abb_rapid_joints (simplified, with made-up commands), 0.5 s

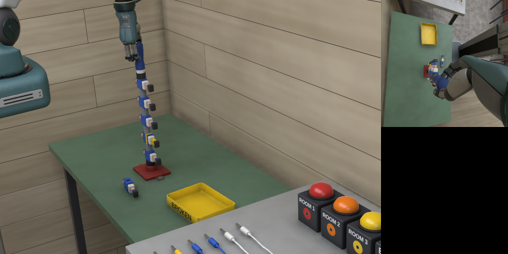R joints -29 36 98 47 162, 535 262 1115, 40 43 -81, -56 -59 -58, 33, tips 17 22 124, 21 71 125, 3 68 125. Torso joints 832. Base. Camera -279 -1469 1600, 46 81 -37, 85 -52 -8
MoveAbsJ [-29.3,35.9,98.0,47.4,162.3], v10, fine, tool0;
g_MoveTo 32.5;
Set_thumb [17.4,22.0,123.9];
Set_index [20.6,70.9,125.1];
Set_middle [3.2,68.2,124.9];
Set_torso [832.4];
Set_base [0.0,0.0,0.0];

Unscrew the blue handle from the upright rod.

MoveAbsJ [-26.7,35.9,98.0,46.3,128.6], v30, fine, tool0;
g_MoveTo 15.6;
Set_thumb [18.5,62.1,107.8];
Set_index [20.6,41.9,114.1];
Set_middle [4.5,56.1,120.8];
